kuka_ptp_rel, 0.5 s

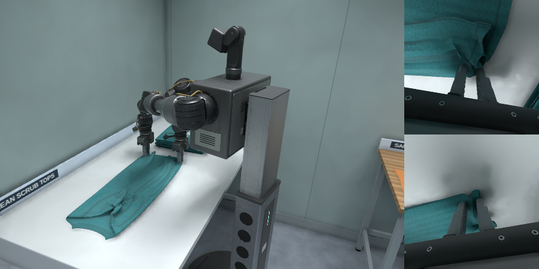R joints 83 -7 -123 47 -61 16 -44, 609 -54 817, 0 0 -100, 23 -97 0, 19. L joints 81 -21 -115 75 -66 -3 20, 405 -113 816, 0 0 -100, 23 -97 0, 19. Torso joints 776. Base. Camera -520 1059 1598, 51 -77 -39, -82 -57 3

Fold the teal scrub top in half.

R: PTP_REL {A1 0.02, A2 0.02, A3 0.06, A4 0.23, A5 -0.01, A6 -0.26, A7 0.19}
R: GRIP(12.0)
L: PTP_REL {A1 0.03, A2 0.17, A3 0.02, A4 0.23, A5 0.08, A6 -0.17, A7 -0.02}
L: GRIP(10.0)
